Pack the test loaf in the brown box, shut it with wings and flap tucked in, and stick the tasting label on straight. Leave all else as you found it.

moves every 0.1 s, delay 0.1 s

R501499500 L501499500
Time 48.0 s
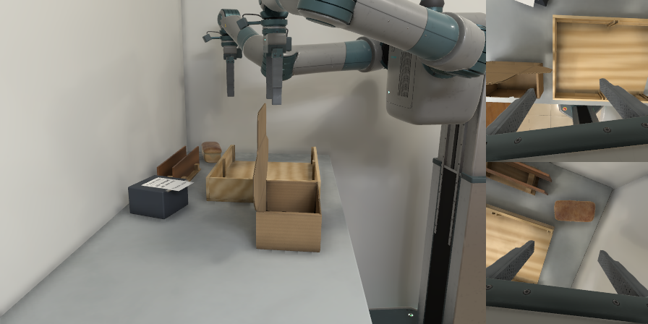C515 R487539652500600500495500600128e528506587 L520533541500600500495500600128e541473459

B499503500
B498513500
R502499500 L502499500 B496526500
B494539500
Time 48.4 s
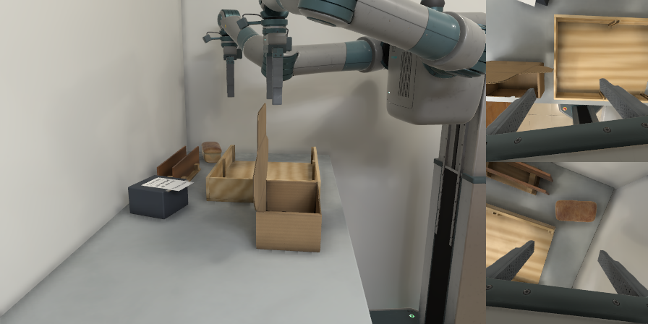C515 R487539650500600500495500600128e528506585 L520532539500600500495500600128e541473457

B491549500
B490558500
B489563499
B489566499
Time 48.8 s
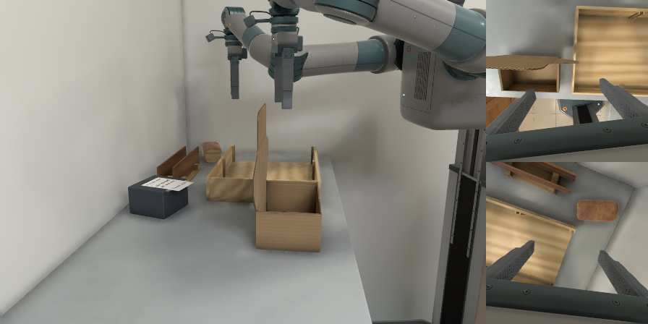C515 R492539628500600500495500600128e532506566 L525532517500600500495500600128e545473438

B489566500
B490563500
R501499500 B491558500
B492550500
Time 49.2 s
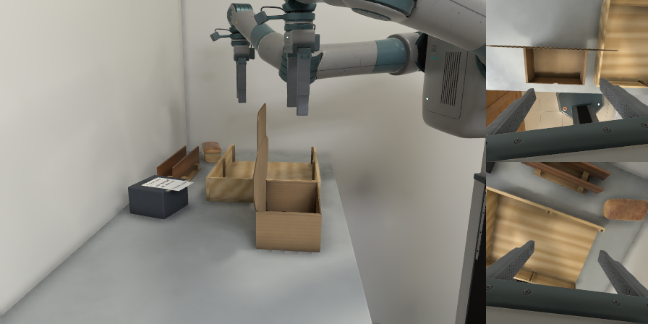C515 R498539602500600500495500600128e538506540 L530533491500600500495500600128e551473413

B493539500
B495527500
B497514500
hold
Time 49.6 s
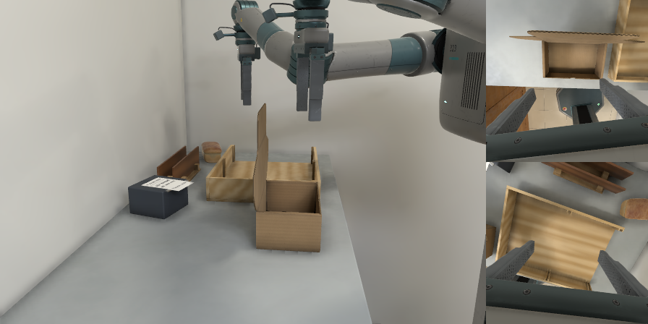C515 R501539587500600501495499600128e541506524 L534532476500600501495499600128e554473396

hold
hold
hold
hold
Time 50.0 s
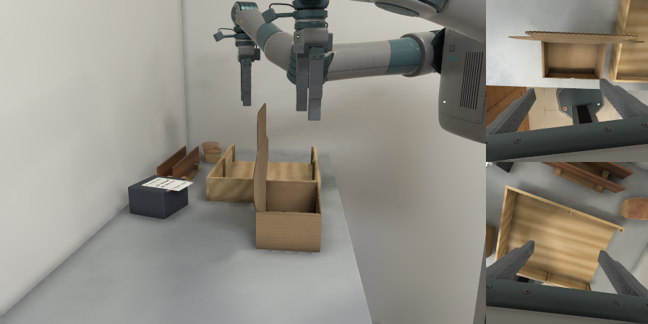C515 R501539589500600500495500600128e542506523 L534533477500600500495500600128e555473395

hold
hold
hold
R501487509509491492500 L500499494500500500495
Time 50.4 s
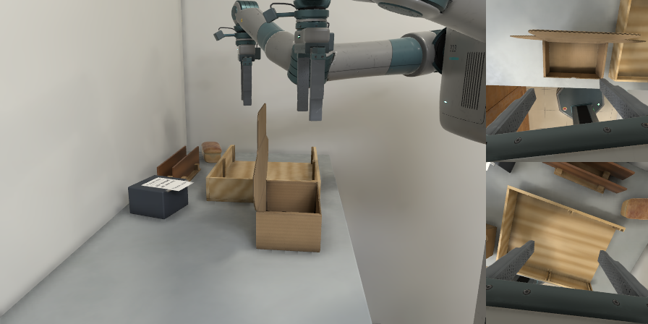C515 R501539588500600500495500600128e542506522 L534532476500600500495500600128e555473395

R501475515518482484500e499495502 L499499484500500500490
R500462521526476477500e498495504 L497499472
R498457522530475473496e498497504 L496500463499499501495
R496454524531477471500 L495500455
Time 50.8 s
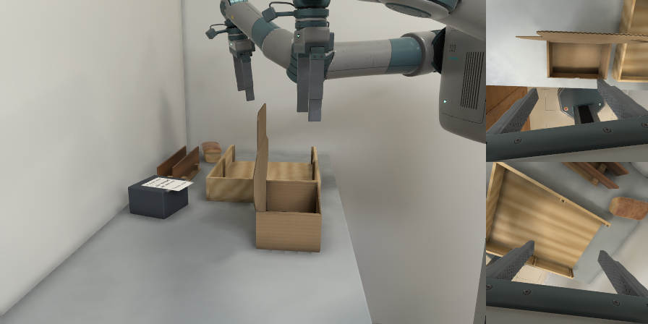C515 R501531592515597520476484596128e542505523 L533532471500600500495500600113e557474391

R494452525532478470500 L494500449499499501495
R494449526533481469500 L493499444
R493447524533483469500 L493499443500500500495
R492445521534486468500 L494499442e529510463
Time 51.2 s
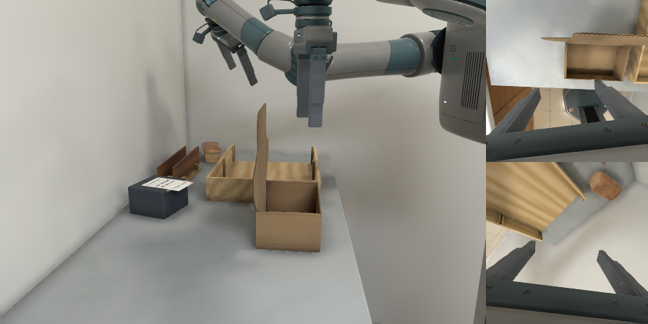C515 R499516600535574558446466577124e541506525 L531533455499600500494500600103e564477380

R490445517534488467497 L494499444500500500497e528507468
R489444515534491466500 L494498450
R487445512534493466500 L495498457499500500500
R485446509535495466500 L496498464
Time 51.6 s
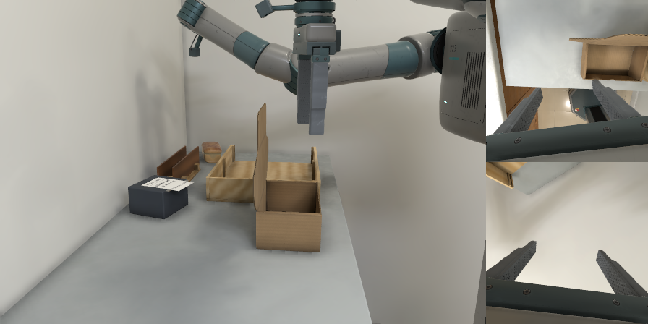C515 R495498605545532583424465555121e540511529 L528533437499600501495499600100e574479368

R483448505535497465500 L497499470
R481450501535499465500 L498499476500500500500
R478451497535501465496 L499499481
R476455494535503465500 L500498488
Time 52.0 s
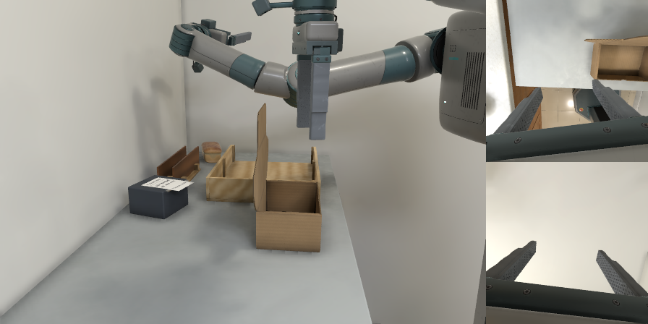C515 R489481606544481588411478540119e539520536 L527533427500600500495500600100e579481362

R474457491536505465500
R472461489535507465500
R470463486535508466500
R469465483535510466500
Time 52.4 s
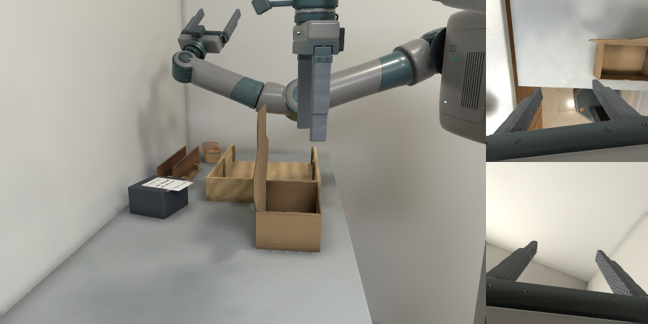C515 R480467602532435569409498541117e540532545 L527532424500600501495499600100e581482360

R468466480535511466497
R468467478535512466500
R468469476534513466500
R469472474533515466500
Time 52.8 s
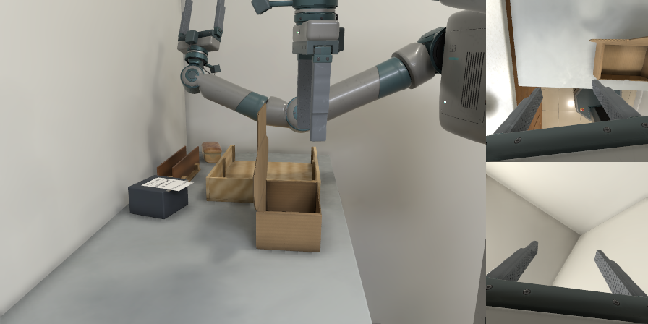C515 R469456595509407536416513553114e543543558 L527532424500600500495500600100e581482360

R471475472533516466500
R473478471533518466500
R476482471532519466496
R478489472532520467500
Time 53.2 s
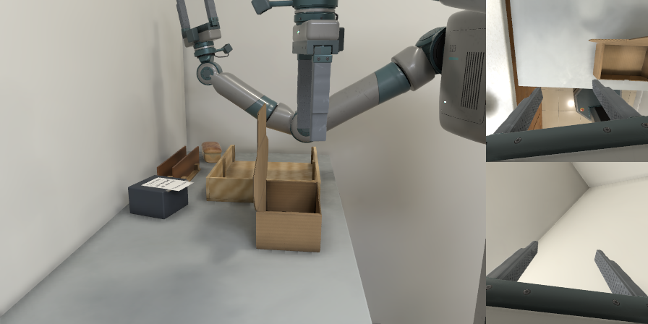C515 R459448586476403502434518573114e548553572 L527532424500600500495500600100e581482360

R481496474531520468500
R483505478531521468500
R486514481531521468500
R488524485531521469500
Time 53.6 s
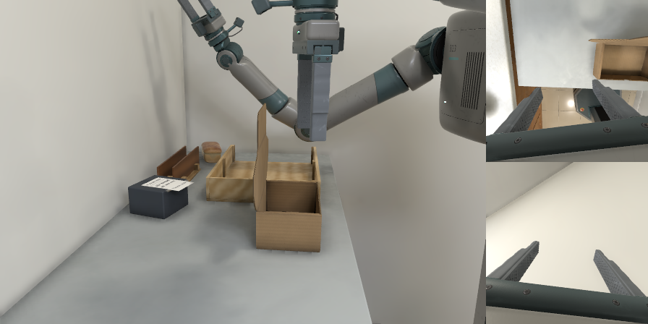C515 R451447577442421481458509590110e555556594 L527532424500600500495500600100e581482360

R490534489532521469497
R492545495532520468500
R494554501533519467500
R496564509534517466500 L501500500500501500500
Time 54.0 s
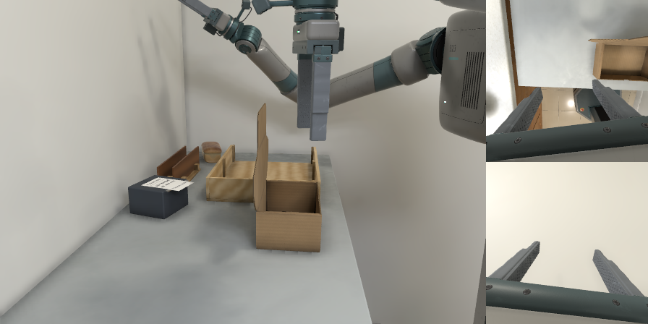C515 R447458573415453476480486597107e563540625 L527532425500600500495500600100e581482360

R498571514535516466497
R502576520535514466500
R505579524535512465500e513445521 L501499500
R509580528535509465500e507453512
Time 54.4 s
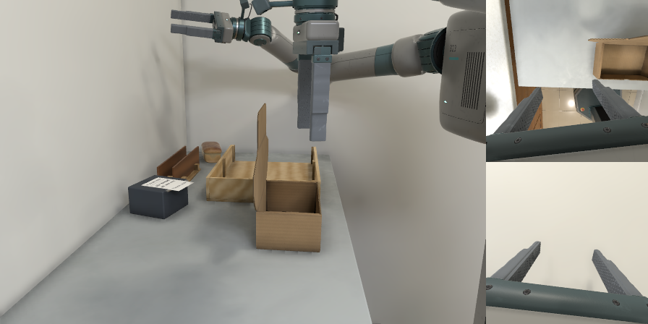C515 R446480578402494483487456589104e570516643 L527532425500600500496500600100e581482361

R512581532535507464500e505461508
R516582536534504464500
R519580540534502463500
R522579544533499463500
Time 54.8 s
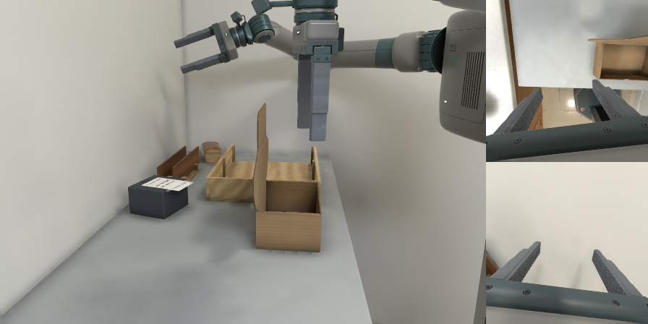C515 R449506588407536497472433568104e573503647 L527532425500600500496500600100e581482361

R524578547532497462500
R526577552529494461500
R528575555527492460500
R528572559524489460500e488495490 Le498501502
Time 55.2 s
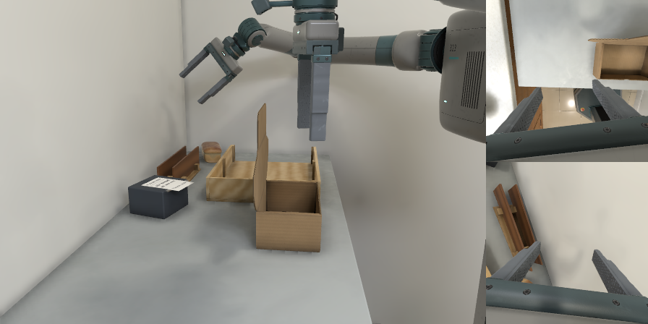C515 R456532604429569512441431542104e572499646 L527532425500600500496500600100e581482361

R527569562521486460500
R524565565517484463500
R521562567513483465500
R516559568510482470500
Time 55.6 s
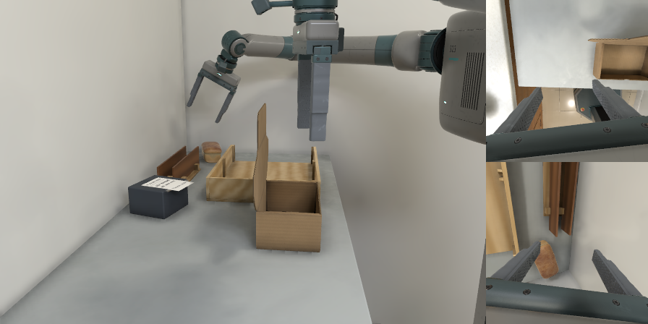C515 R464555624461589522411457516104e569498644 L527532425500600500496500600100e581482361

R512557568508482474500
R508550562506483480500
R506543554504485486500
R504533543503488491500
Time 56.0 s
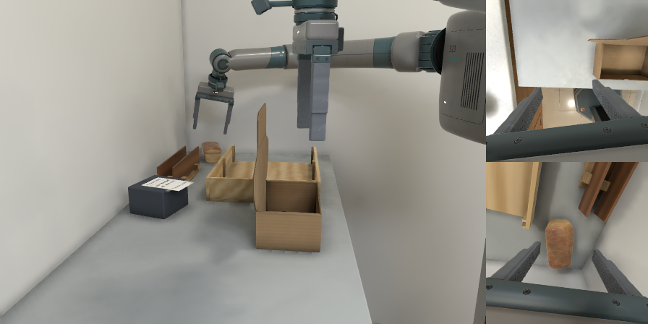C515 R467573645483596524401484495104e564503639 L527532425500600500496500600100e581482361

R502524533503491494500
R501513520
R501506510502497499500
hold
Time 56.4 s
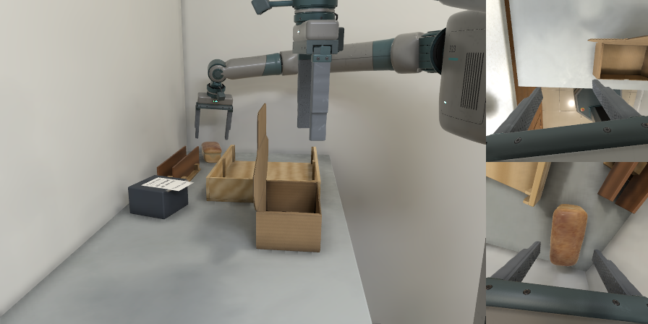C515 R467581656488596525401491485104e561507635 L527532425500600500496500600100e581482361

R501499500
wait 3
L501499499
R502497498 L502499499
hold
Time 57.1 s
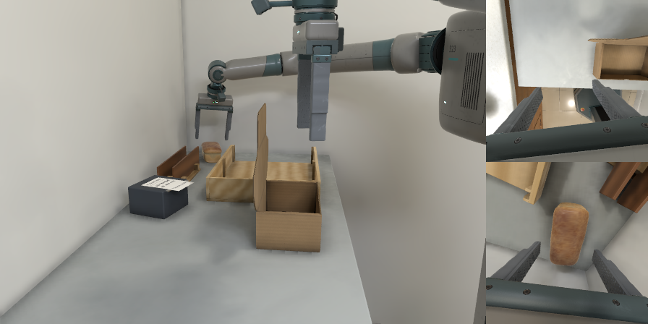C515 R467582656487596526402491484104e561507635 L527532425500600500496500600100e581482361

hold
L502499499
hold
L501499499
hold
R500505500500500500497e492501492
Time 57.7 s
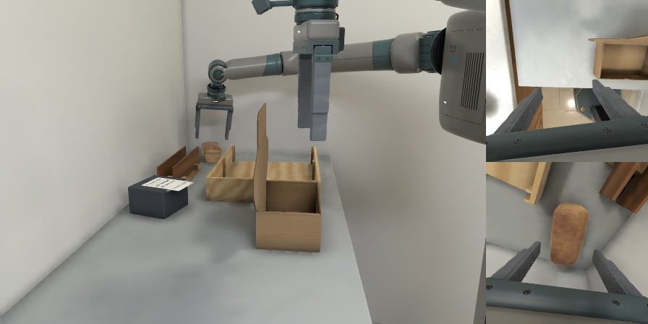C515 R468581656487596526402491484104e562507635 L527532424500600500496500600100e581482360

R499517502500501500500
R497529503500501500497
R497537504
R498536504500500500497
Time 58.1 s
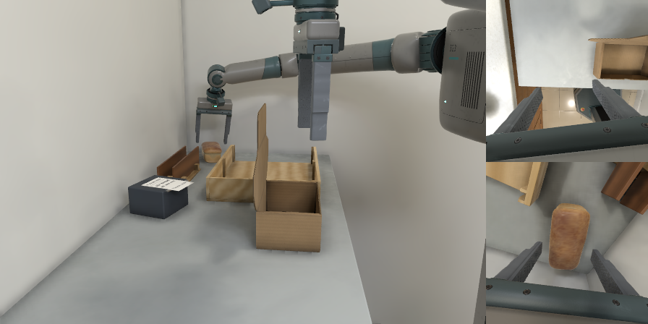C515 R467587656488596526401491485098e560509634 L527532424500600500496500600100e581482360

R499532504
R500524502500500500497
R501513501
R502505500501500500497
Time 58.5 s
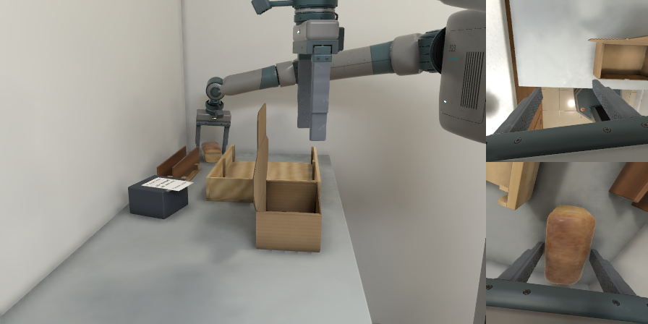C515 R466598658488596525401492485092e557515629 L527532424500600500496500600100e581482360

R502500500
R502499500500500501497
hold
R502498500500500500497
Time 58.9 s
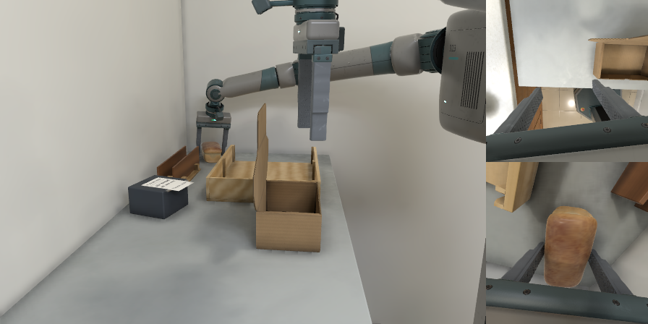C515 R466599658488596526401492485086e557516628 L527532424500600500496500600100e581482360

R501498499500500500500
R501498499500500500497
hold
R502498499500500500497
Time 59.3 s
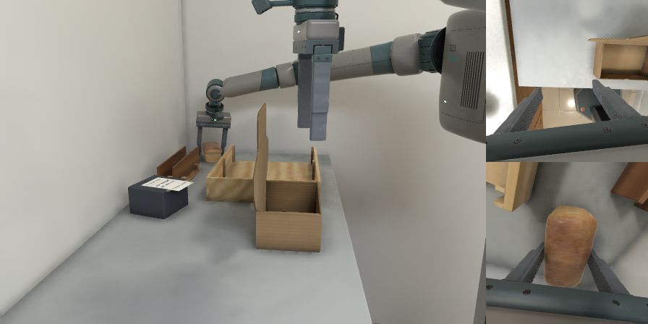C515 R466598658488596526401492485080e557516628 L527532424500600500496500600100e581482360

hold
R502499499500500500497
hold
R502499499500500500497
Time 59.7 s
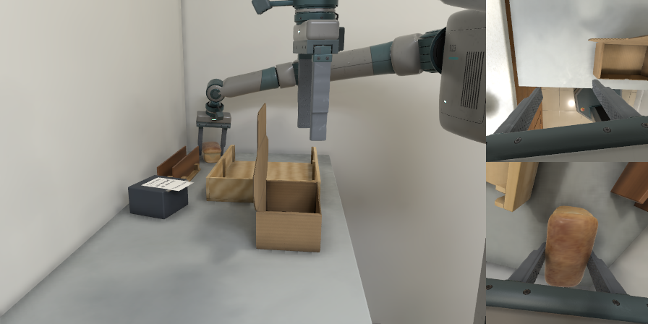C515 R466598658488596526401492485074e557516628 L527532424500600500496500600100e581482360

hold
hold
hold
R502495499500500500497
R502489498
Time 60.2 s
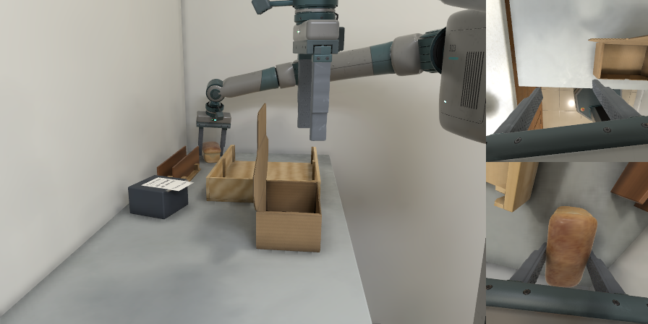C515 R466599658488596526401492485071e557516628 L527532424500600500496500600100e581482360

R503477497
R504460494
R504455493500500501497
R504466495500500500509
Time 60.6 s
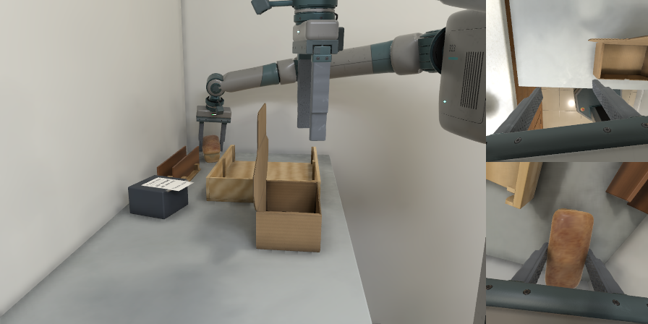C515 R466591657488596526401492485068e558513631 L527532425500600500496500600100e581482360

R503482497500500500497
hold
hold
hold
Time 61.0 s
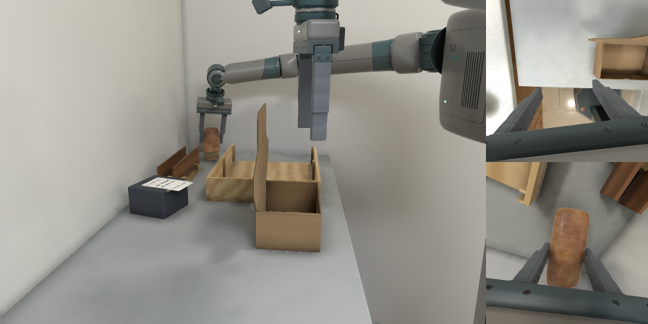C515 R467585656488596526401491485066e560509633 L527532424500600500496500600100e581482360

hold
hold
hold
R509492490500501500500e504493505
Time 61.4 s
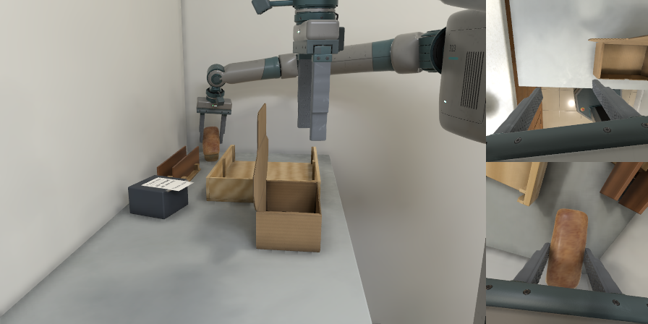C515 R467585656488596526401491485065e560509633 L527532424500600500496500600100e581482360

R516487479501502501497
R529482462501503501509
R538481449
R546482438500503500497
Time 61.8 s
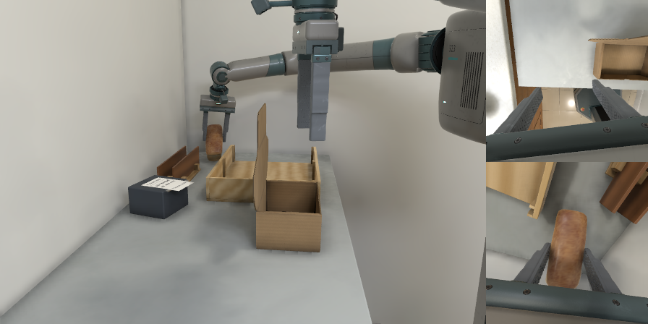C515 R472582649487595527401490487065e564506638 L527532425500600500496500600100e581482360

R550483431500502500509e518491517
R551484427499503500497e512492511
R553486425499502499496e508493507
R552487425499502499500e501496501
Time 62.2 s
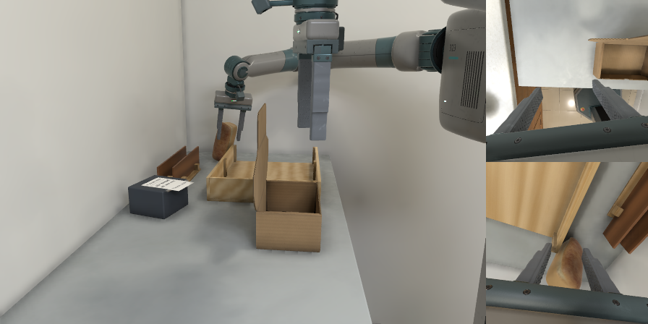C515 R487576628487595528401489490059e572503646 L527532424500600500496500600100e581481360

R547489431499502499497e495498496
R532492453e494498495
R517496475500501499497
hold
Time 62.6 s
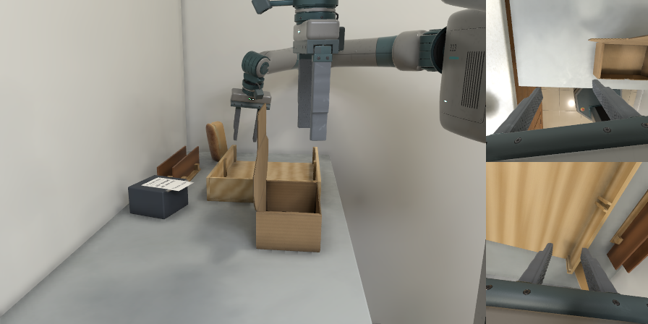C515 R500573608487595528401489491053e573502646 L527532424500600500496500600100e581481360

R502500498500500499497
hold
R501499500499500500497
hold
